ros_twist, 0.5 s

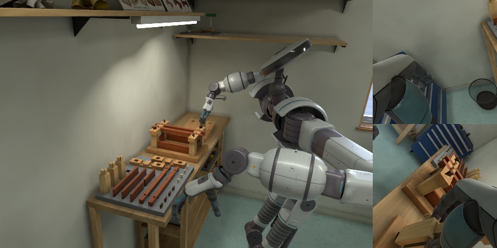R 359 -685 167, 32 -10 -94, 29 96 0, 33, tips 21 31 153, 29 84 155, 6 85 154. L 479 496 264, 0 0 -100, -100 0 0, 119, tips 22 14 152, 30 -130 154, 6 -130 154. Base. Camera 551 1304 920, -3 -93 -37, -100 2 2

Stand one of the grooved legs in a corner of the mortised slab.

right_twist: {linear: {x: -0.002, y: 0.000, z: -0.018}, angular: {x: 0.00, y: 0.00, z: 0.00}}
right_gripper: {position: 0.018}
right_thumb: {thumb_x: 0.000, thumb_y: 0.000, thumb_z: 0.000}
right_index: {index_x: 0.000, index_y: 0.000, index_z: 0.000}
right_middle: {middle_x: 0.000, middle_y: 0.000, middle_z: 0.000}
left_twist: {linear: {x: 0.000, y: 0.000, z: 0.000}, angular: {x: 0.00, y: 0.00, z: 0.00}}
left_gripper: {position: 0.119}
left_thumb: {thumb_x: 0.000, thumb_y: 0.000, thumb_z: 0.000}
left_index: {index_x: 0.000, index_y: 0.000, index_z: 0.000}
left_middle: {middle_x: 0.000, middle_y: 0.000, middle_z: 0.000}
cmd_vel: {linear: {x: 0.000, y: 0.000}, angular: {z: 0.000}}
